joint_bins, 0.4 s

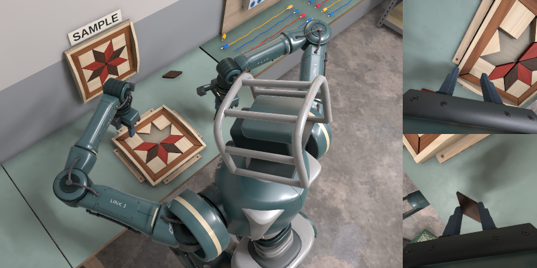R joints 123 50 -114 130 -72 79 -4, 332 -178 60, 0 -1 -100, 98 -22 0, 33. L joints 93 33 -84 93 -87 98 -13, 483 133 60, 0 0 -100, -96 -29 0, 46. Torso joints 253. Base. Camera -122 422 1051, 36 -40 -84, -67 -74 6

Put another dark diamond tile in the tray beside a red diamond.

113 57 140 77 138 117 123 59 128 154 127 114 126 129 149 106 128 128 128 128
